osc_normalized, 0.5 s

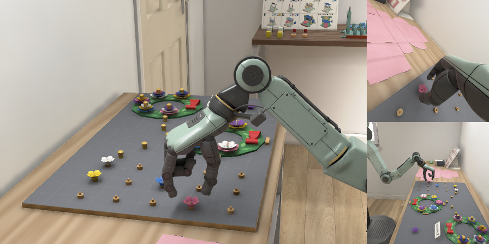R 631 41 61, 3 1 -100, 95 32 3, 29, tips 19 23 149, 19 90 150, 8 52 89, -14 48 80. Camera 461 947 550, 18 -92 -35, -98 -18 -3

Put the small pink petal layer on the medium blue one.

[0.007, -0.006, -0.103, -0.003, 0.003, 0.004, 0.70, 0.001, 0.047, 0.000, 0.008, -0.071, 0.001, 0.000, 0.000, 0.000, 0.000, 0.000, 0.000]
